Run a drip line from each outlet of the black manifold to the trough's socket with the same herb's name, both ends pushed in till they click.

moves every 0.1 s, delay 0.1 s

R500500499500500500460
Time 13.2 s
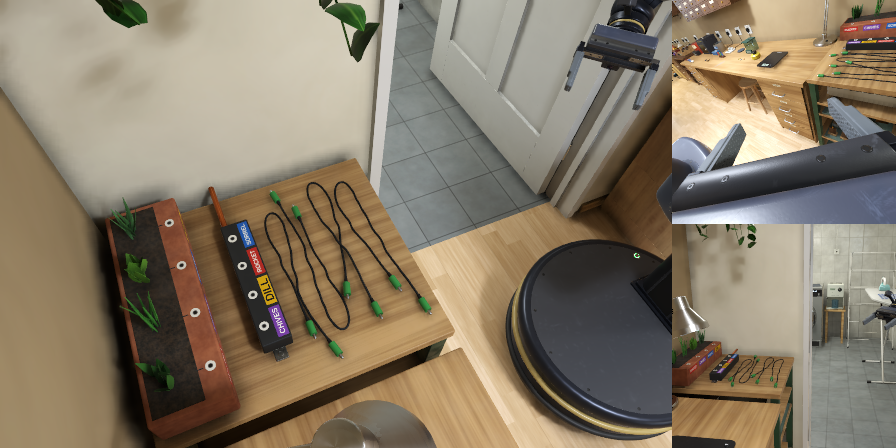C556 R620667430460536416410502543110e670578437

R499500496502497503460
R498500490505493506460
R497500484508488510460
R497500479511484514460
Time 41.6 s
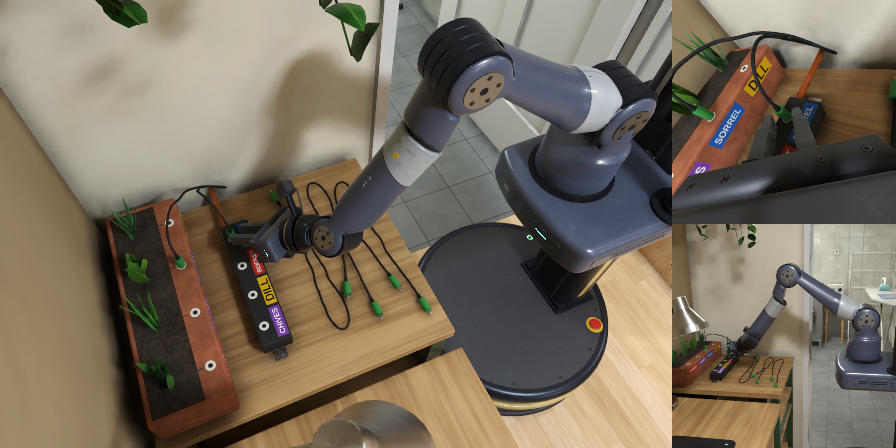C556 R452712386419549533550528582023e541613385

R514492502479521507500
R514492503479521508500
R513492505479521508500
R512492506479521508500
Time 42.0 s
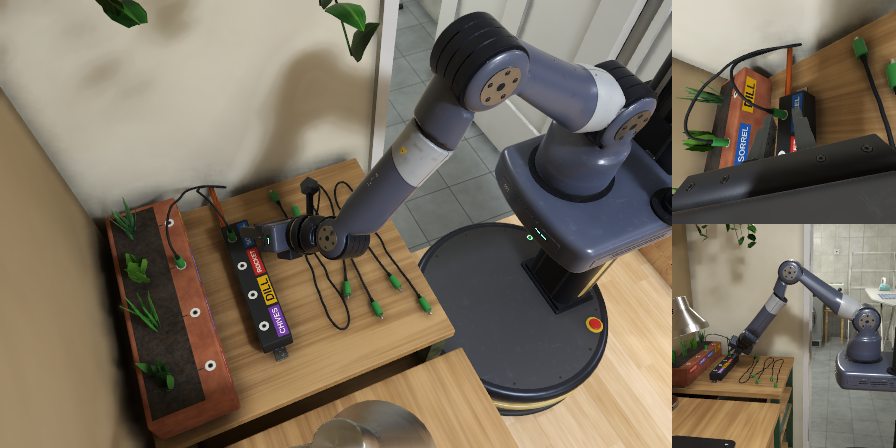C556 R458709386425552541566556550023e544609383

R511493509480521508500
R511494510481521508500
R510494512481521509500
R508495513480522509500
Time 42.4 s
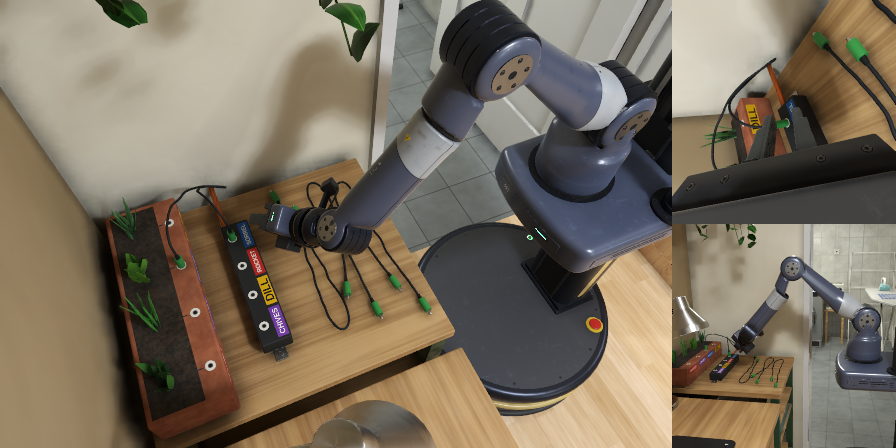C556 R462706390432557547567574508023e547605383

R506496514481522509500
R505496515481522509500
R505497515482522509500
R504497516482523510500
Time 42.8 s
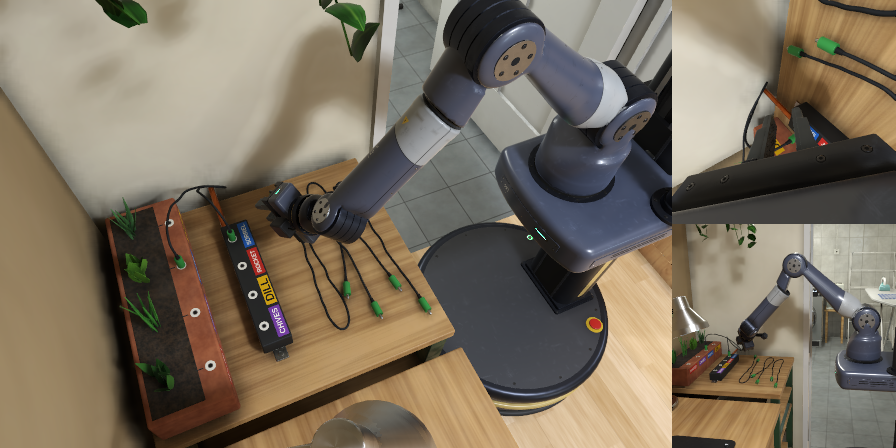C556 R465705396440562551552578466023e548602386

R503498515482523510500
R503499516483523510500
R503500516483523510500
R503501515484523510500
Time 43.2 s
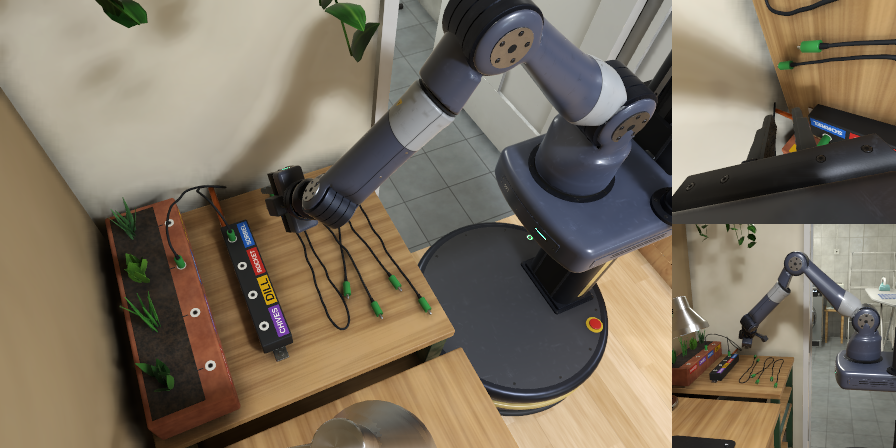C556 R466705402449568553523570432023e548601390

R502501515484524509500
R502503515484524509500
R503505514484524510500
R503507513485524510500
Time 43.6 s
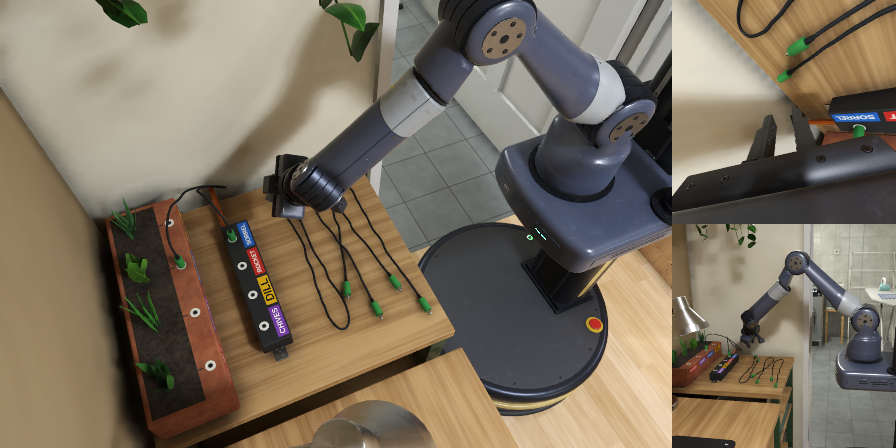C556 R467706409458574552485551415023e547600394

R502508512485524509500
R502510511485525509500
R502512508486525509500
R502513505487524509500
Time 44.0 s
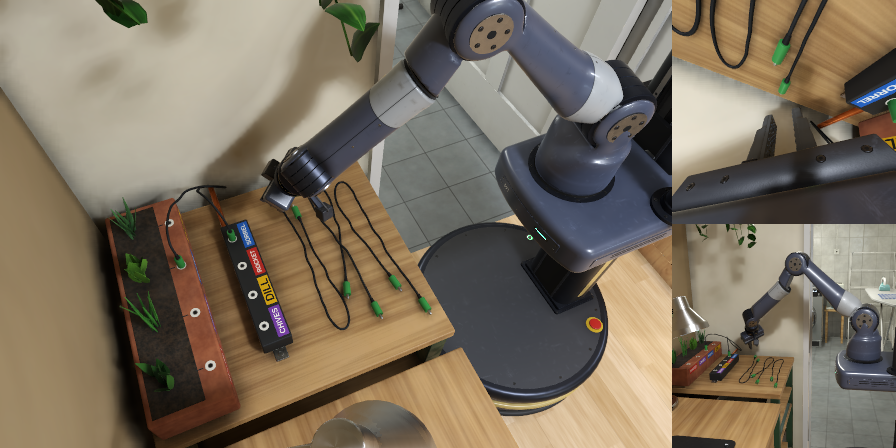C556 R467711414467581549444525421023e544602399

R502513504486525509500
R501512503486525508500
R500508502489521506500
R501505500492516505500
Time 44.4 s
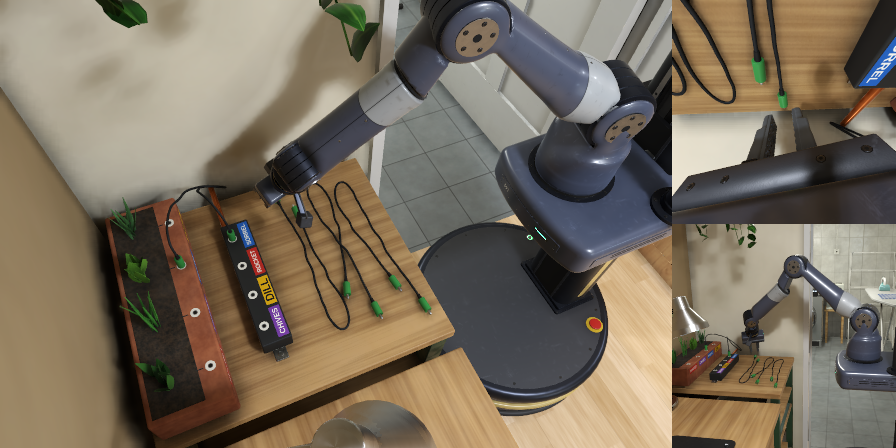C556 R468716415473586544420505441023e542605401

R501503500495509503500
hold
hold
hold
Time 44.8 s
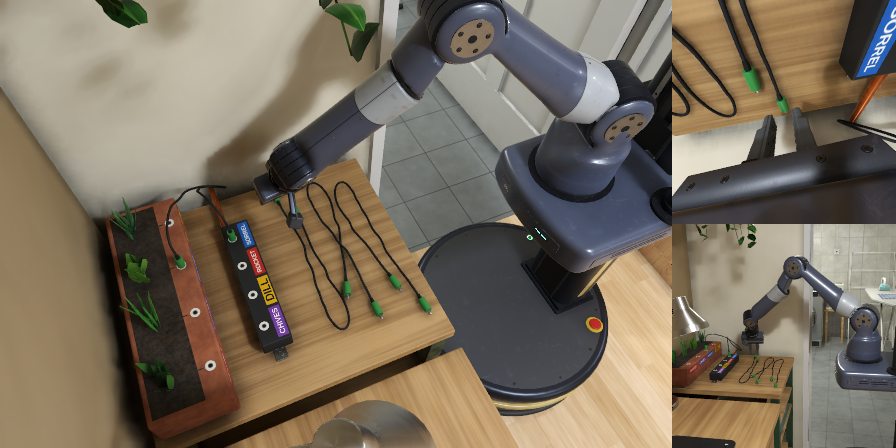C556 R468717415475587541413499450023e541606402

R500504503
R498510506
R498514506500501500500
R498514504
R499512502
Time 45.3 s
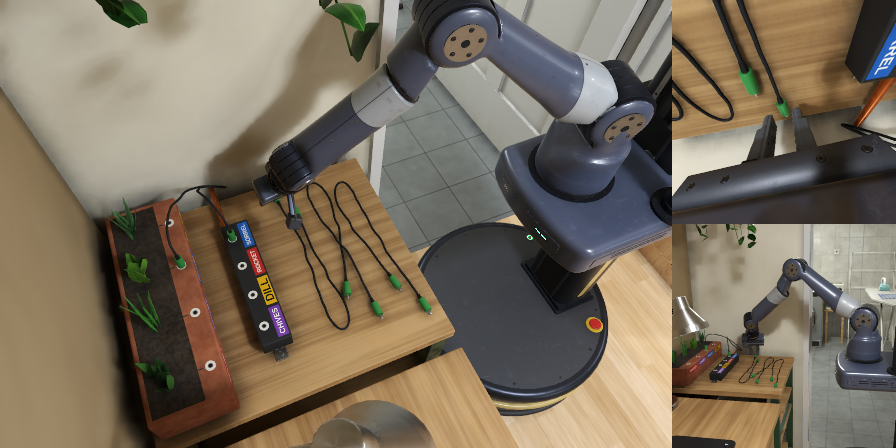C556 R467721416475587542413499450023e539608402

R500509501501501501500
R501506501
R501503500500500500500
hold
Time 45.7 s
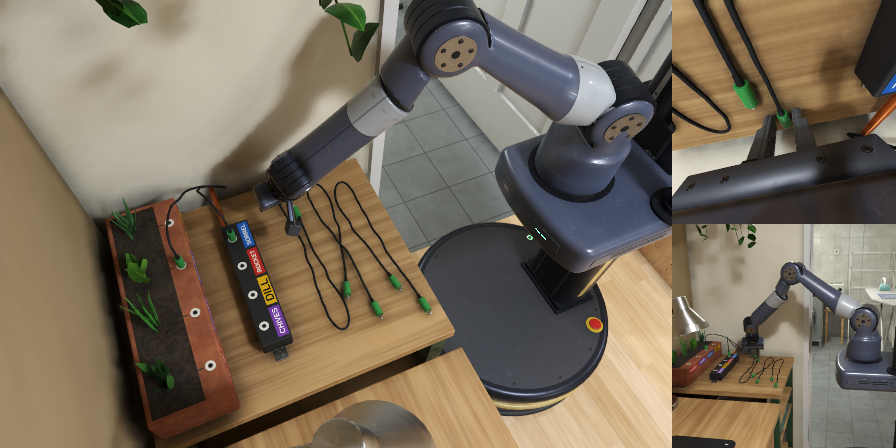C556 R466726417475587543413499451023e537612402

hold
R501499501500500500477
hold
hold
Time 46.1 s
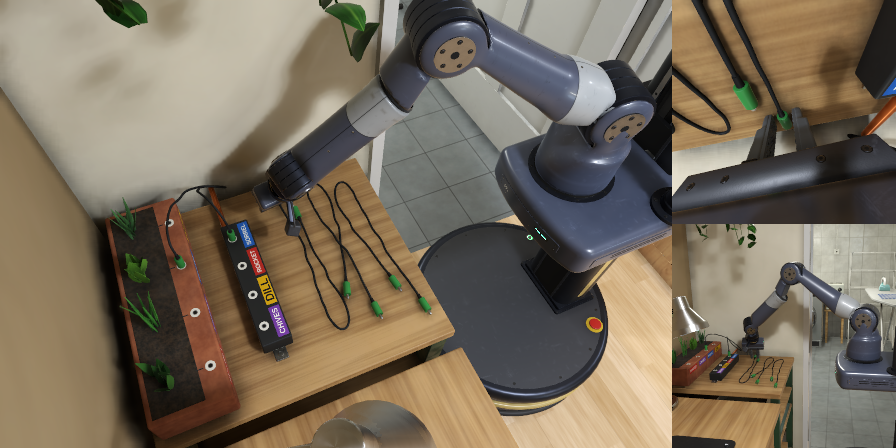C556 R466726417475587543413499451021e537612402

hold
hold
hold
R500487499495502501500
R500472499490505501500
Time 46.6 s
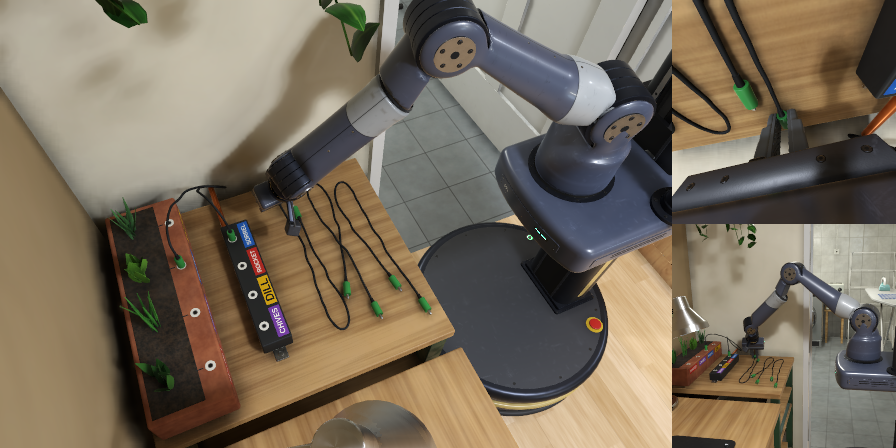C556 R466726417475587543413499451012e537612402

R500459498486508501500
R499453495483510501500
R497449490482511502500
R495451486482511502500
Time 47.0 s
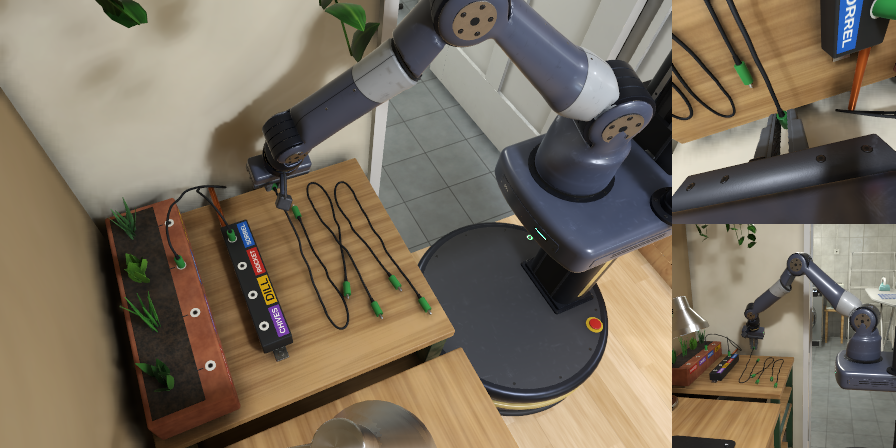C556 R466710416477593527408489462012e543601407

R493453480482510502500
R491457475482510502500
R488462468481510502500
R487469463481510502500
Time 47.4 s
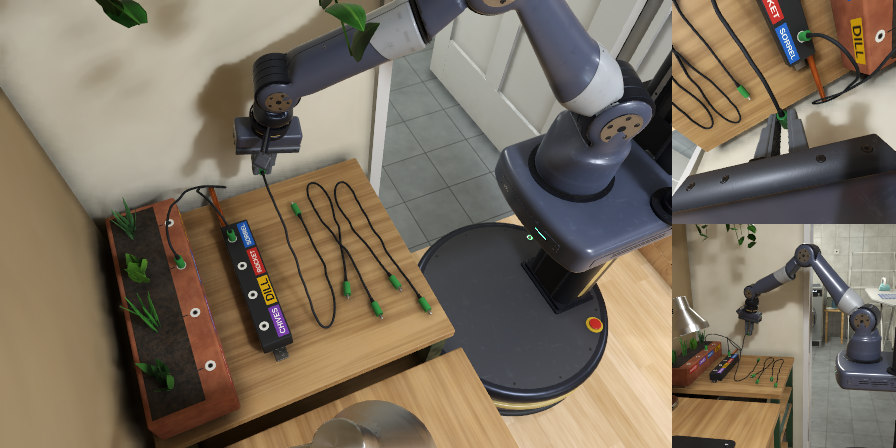C556 R462688405476597502404477484012e551592410

R485477458482510502500
R484483455482510502500
R484491454482510502500
R483496452481511502500
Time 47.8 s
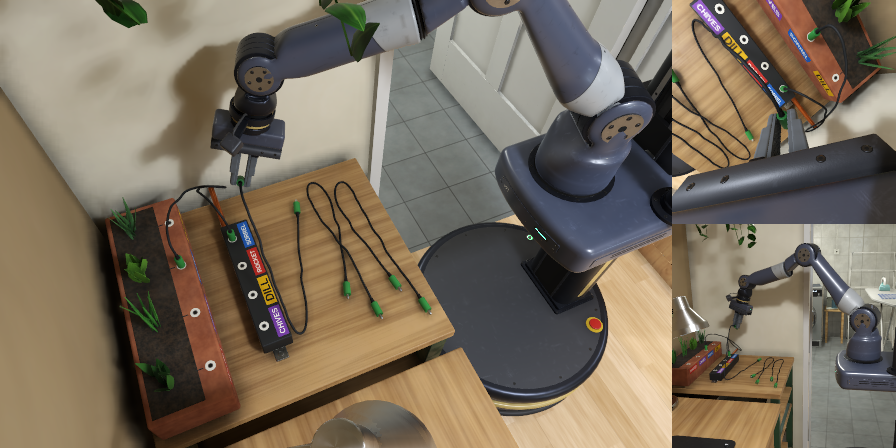C556 R456679389473595482404473503012e550593408

R483500452481511502500
R483503453482510502500
R483506452481510502500
R483510453481511503500
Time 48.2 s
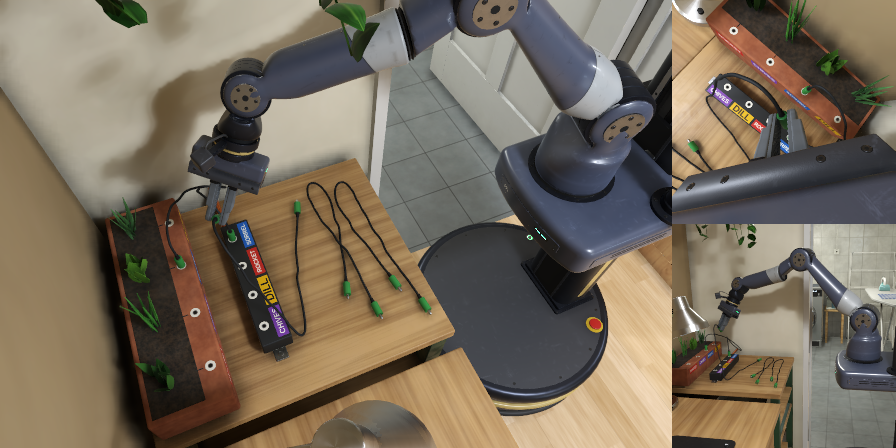C556 R449679368467586462406475525012e546598404

R484517456481511503500
R485523459482510502500
R488527468482510502500
R492527478482511503500
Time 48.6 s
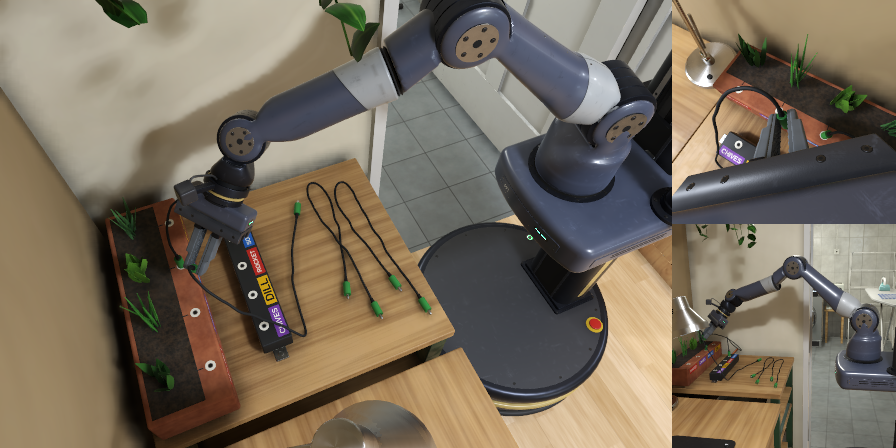C556 R441686349458573446412483545012e540607398

R496524488481511503500
R498520495482510502500
R499513499484509502500
R500507500488507501500
